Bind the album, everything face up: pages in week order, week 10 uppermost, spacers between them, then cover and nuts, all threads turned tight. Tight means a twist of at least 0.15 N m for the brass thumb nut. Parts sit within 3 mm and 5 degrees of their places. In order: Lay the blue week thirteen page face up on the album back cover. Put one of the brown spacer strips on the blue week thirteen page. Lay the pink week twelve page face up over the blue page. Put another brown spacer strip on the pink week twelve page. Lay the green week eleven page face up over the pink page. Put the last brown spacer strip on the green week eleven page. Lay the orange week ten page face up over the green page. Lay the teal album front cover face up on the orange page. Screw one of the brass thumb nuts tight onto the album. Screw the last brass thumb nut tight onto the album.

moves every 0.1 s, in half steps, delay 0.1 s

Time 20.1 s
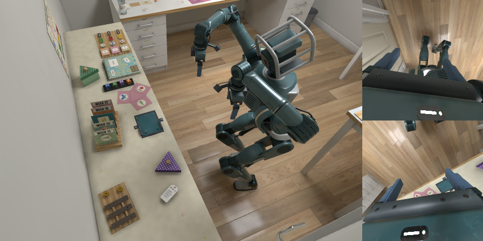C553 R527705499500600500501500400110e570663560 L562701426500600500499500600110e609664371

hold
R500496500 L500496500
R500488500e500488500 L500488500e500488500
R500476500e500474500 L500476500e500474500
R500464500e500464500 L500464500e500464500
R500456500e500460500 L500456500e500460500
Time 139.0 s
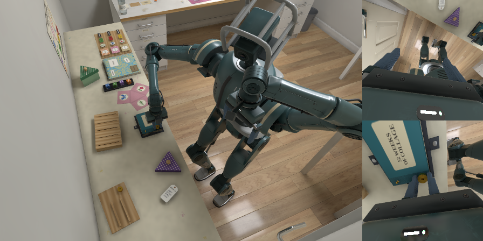C553 R473770448500600500593500536032e469696521 L552659366500600500445500583110e622622346

hold
R500500500500492500500
R500500500500452500500
R500500500500412500500
R500500500502394501500e494486495
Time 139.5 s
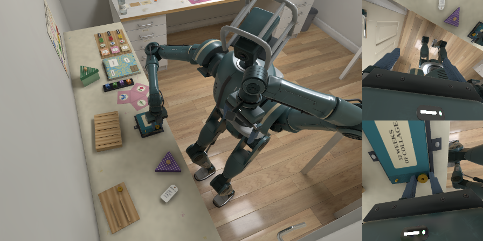C553 R473770448500600500581500558033e468696520 L552659366500600500445500583110e622622346

R500498500502388501500
R500498500500388500500
R500500500500390500500
R500500500499390502500e497488497
R500500500499388502500
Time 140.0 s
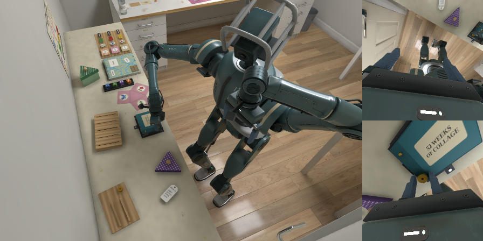C553 R473770448500600500490500600033e467693519 L552659366500600500445500583110e622622346

R500500500500388500500
R500500500502388501500
R500500500500390500500e497490495
R500500500500390500500
R500500500500388500500
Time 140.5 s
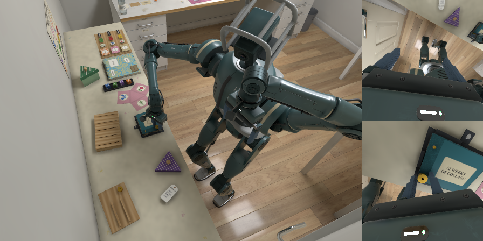C553 R473770448500600500409500540033e467690519 L552659366500600500445500583110e622622346

R500500500500388500500e495486493
R500500500499388502500
R500500500499388502500
R500500500500390500500
R500500500502390501500e496490492
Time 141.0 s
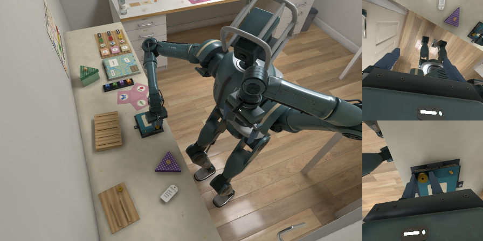C553 R473770448500600500420500440033e466688518 L552659366500600500445500583110e622622346

R500500500502388501500
R500500500500388500500
R500500500500390500500e497488495
R500500500500390500500
R500500500500388500500
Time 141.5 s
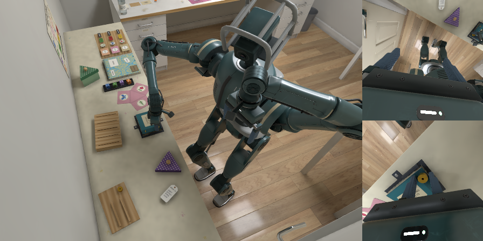C553 R473770448500600500513500401033e465685516 L552659366500600500445500583110e622622346

R500500500500388500500
R500500500500390500500e496486492
R500500500500396500500
R500500500500436503500
R500500500500478500500
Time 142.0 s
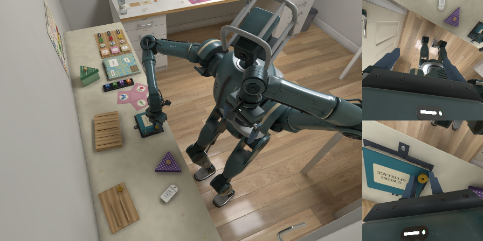C553 R473770448500600500590500456033e464682515 L552659366500600500445500583110e622621346

R502500501500496500500
R500500500
hold
R500500500500500500467
hold
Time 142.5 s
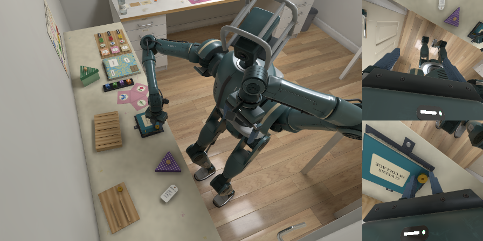C553 R473770448500600500592500460032e464682515 L552659366500600500445500583110e622622346

hold
hold
R500500500500510500500
R500502500500550500500
R500502500500594500500
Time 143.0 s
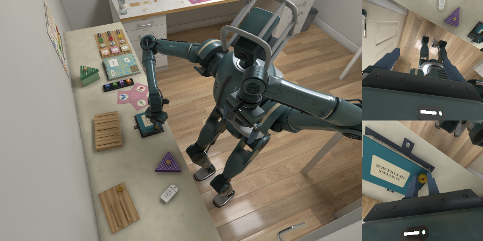C553 R473770448499600500584501446023e465683515 L552659366500600500445500583110e622621346

R500502500500614497500e502508501
R500502500498618499500
R500502500500620500500
R500502500498618499500
R500502500498618499500e503510505
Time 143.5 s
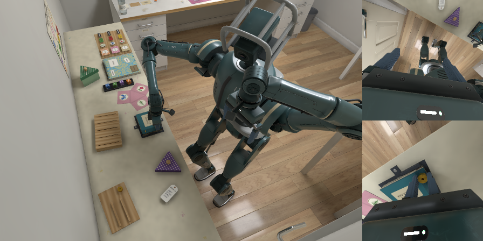C553 R473770448500600500490500401023e465686517 L552659366500600500445500583110e622622346

R500502500500618500500
R500502500500618500500
R500502500498620499500
R500502500498620499500e503508503
R500502500500618500500
